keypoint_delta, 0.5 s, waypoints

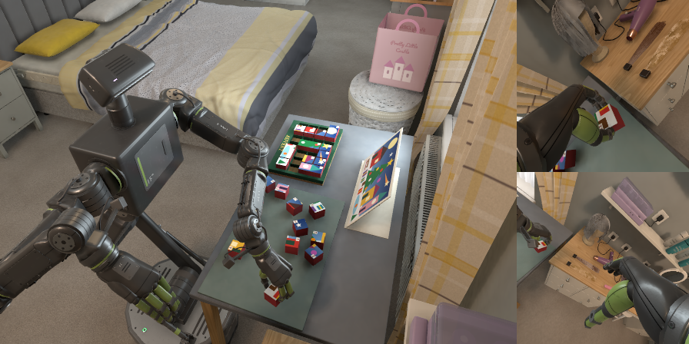R -254 733 416, 0 100 0, 93 0 -36, 96, tips 15 -12 123, 21 106 124, 4 106 125, -13 107 122, -28 104 102. L 7 1032 597, 0 100 0, -77 0 64, 41, tips 15 -18 124, 23 -73 126, 6 -74 125, -10 -42 56, -22 -42 51. Base. Camera 1909, -3 68 73, 100 4 0

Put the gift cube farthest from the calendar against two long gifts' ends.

R507498505498499502498501502 L504500504511500491489500509t501485497i499508498m500506499r500500500l500500500 B540578499
